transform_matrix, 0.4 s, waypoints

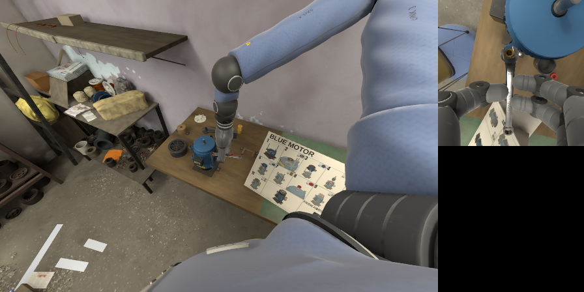R 509 -189 174, 1 1 -100, 86 -51 0, 3, tips 0 -15 159, 15 11 161, -15 11 161. Base. Head -20 49. Camera 129 -33 711, 62 -22 -76, -34 -94 0
matrix: 0.508 0.861 0.006 0.509 0.861 -0.508 0.006 -0.189 0.008 0.002 -1.000 0.174; gripper: 0.003; thumb: 0.000 -0.015 0.159; index: 0.015 0.011 0.161; middle: -0.015 0.011 0.161
base: 0.000 0.000 0.000
head: -0.345 0.855

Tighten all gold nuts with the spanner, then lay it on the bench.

matrix: 0.550 0.835 0.005 0.507 0.835 -0.550 0.006 -0.187 0.007 0.001 -1.000 0.173; gripper: 0.000; thumb: 0.000 -0.012 0.157; index: 0.015 0.008 0.159; middle: -0.015 0.009 0.159
head: -0.343 0.853
